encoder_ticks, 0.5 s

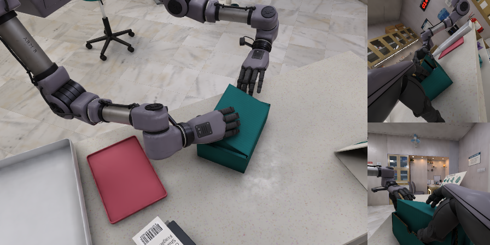R joints 19 2 87 68 -63 -26, 588 -66 868, 6 77 -63, 82 33 47, 63, tips 14 7 124, 24 85 126, 5 85 125, -14 87 122, -36 87 109. L joints 44 6 47 69 -92 -96, 607 130 821, 10 -46 -89, 5 89 -45, 96, tips 15 12 123, 26 -106 124, 5 -107 125, -16 -107 122, -40 -102 103. Torso joints 430. Base. Camera 775 -590 1487, -34 56 -75, 89 45 -6
2259,2067,3036,2822,1333,1752,63,14,7,124,24,85,126,5,85,125,-14,87,122,-36,87,109,2548,2117,2586,2829,1007,956,96,15,12,123,26,-106,124,5,-107,125,-16,-107,122,-40,-102,103,430,0,0,2048

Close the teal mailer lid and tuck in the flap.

2250,2066,3074,2781,1292,1846,61,16,11,124,24,89,126,5,88,125,-14,85,122,-37,86,110,2536,2110,2601,2805,1014,964,88,15,11,124,24,-91,128,5,-105,126,-16,-106,122,-40,-103,103,429,0,0,2048
